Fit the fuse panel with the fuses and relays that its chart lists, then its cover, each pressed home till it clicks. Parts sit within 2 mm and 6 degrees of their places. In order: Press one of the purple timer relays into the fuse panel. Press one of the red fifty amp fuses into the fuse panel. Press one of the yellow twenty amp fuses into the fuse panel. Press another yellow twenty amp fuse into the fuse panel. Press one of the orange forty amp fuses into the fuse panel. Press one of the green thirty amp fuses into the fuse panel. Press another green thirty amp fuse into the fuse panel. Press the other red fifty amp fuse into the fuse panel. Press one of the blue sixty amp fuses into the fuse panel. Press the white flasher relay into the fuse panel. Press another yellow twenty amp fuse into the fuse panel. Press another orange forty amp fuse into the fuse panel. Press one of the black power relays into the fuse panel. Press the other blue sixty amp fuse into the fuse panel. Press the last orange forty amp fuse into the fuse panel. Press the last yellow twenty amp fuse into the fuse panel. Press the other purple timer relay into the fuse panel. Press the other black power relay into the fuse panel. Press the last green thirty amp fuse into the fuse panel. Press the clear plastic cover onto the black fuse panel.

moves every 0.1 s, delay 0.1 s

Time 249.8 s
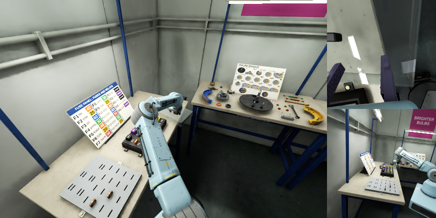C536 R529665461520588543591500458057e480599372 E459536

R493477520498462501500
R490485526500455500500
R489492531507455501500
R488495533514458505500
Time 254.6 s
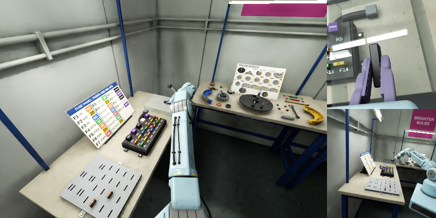C536 R505647470432567529533493594013e521599378 E459536

R465492458499469501500
R464493457497471502500
R464494457496470502500
R465495457497468502500
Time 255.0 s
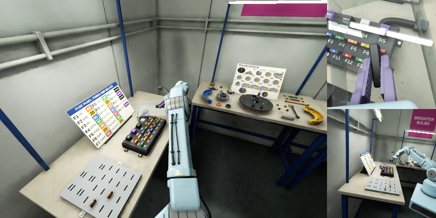C536 R489643452426566494487495599013e516593377 E459536

R469497460498467502500
R471499463499466501500
R475501466501465499500
R478502469501465498500
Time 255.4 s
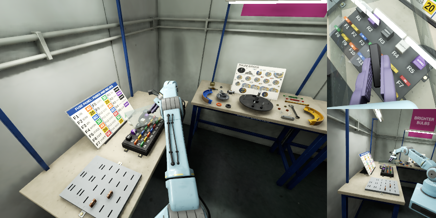C536 R476642435438565457441497580013e509594377 E459536

R481504473501468498500
R483507477500471497500
R488512483500477497500
R494522492500488499500
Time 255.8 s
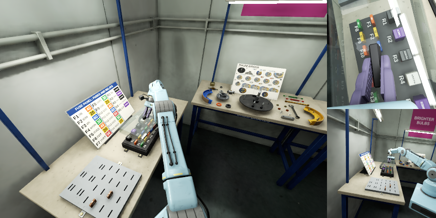C536 R468644423467568435411499545013e501599377 E459536

R499525498
R501517499
R500509499
hold
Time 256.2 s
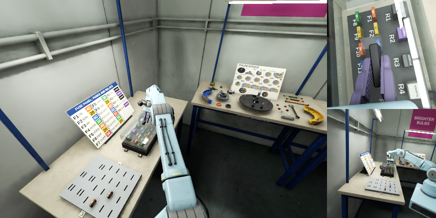C536 R468653422471568433408499539013e498603378 E459536

hold
hold
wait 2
R500504499
R500509498
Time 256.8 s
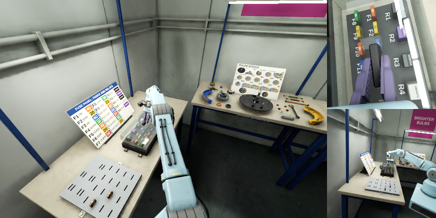C536 R468654422471568433408499539013e498604378 E459536

R500510499
R500508500
R500507500500499500500
R500507499
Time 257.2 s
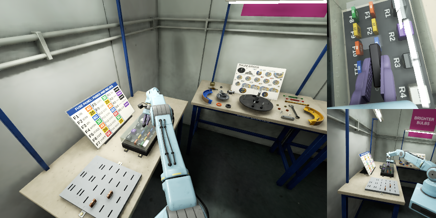C536 R468658422471568433408499539013e498605378 E459536

R500510499
R500512500
R500512500
hold
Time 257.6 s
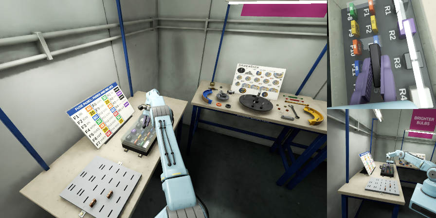C536 R467660422471568433408499538013e497607379 E459536

hold
R500514500
R500516500
R500516500
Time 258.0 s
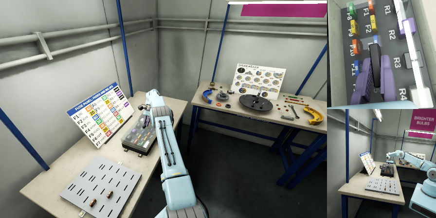C536 R467660422471568433408499538013e497607379 E459536

hold
hold
R500508500
R500501500500500500517
R500500500
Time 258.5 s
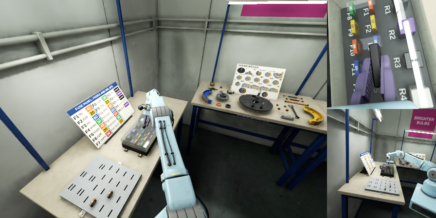C536 R467660422471568433408499539013e497607379 E459536

R500499500
hold
R500498500500500500520
R499494500
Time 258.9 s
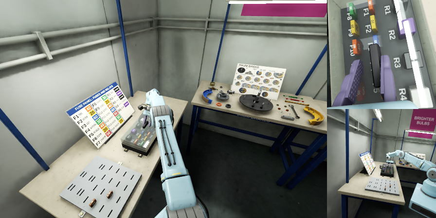C536 R468660422471568433408499538030e497606378 E459536

R498487501
R500478500
R503472499
R507465497
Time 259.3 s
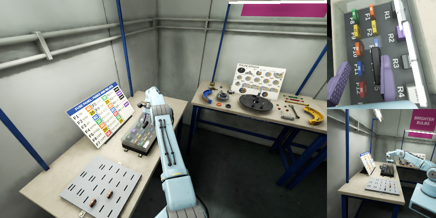C536 R467654422472568433408499538050e497604378 E459536

R511463495
R513466494
R513472494
R509484496
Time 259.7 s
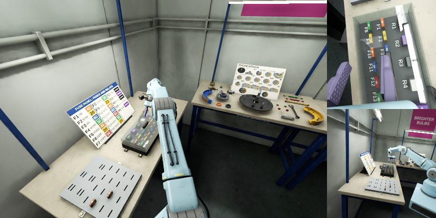C536 R471639420471568433408499539050e501592375 E459536

hold
R500501500
hold
hold
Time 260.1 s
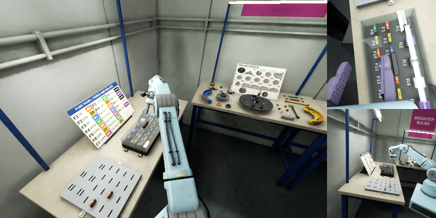C536 R474635419471568433408499538050e502588374 E459536

hold
hold
hold
hold
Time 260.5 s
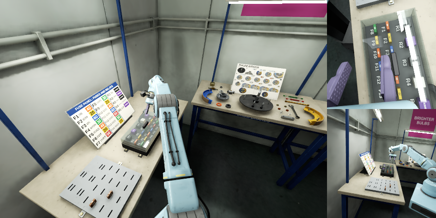C536 R474635419471568433408499538050e502589374 E459536

hold
hold
hold
hold
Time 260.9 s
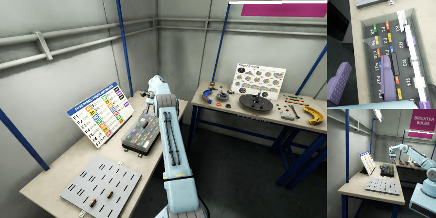C536 R474635419471568433408499538050e502589374 E459536

done
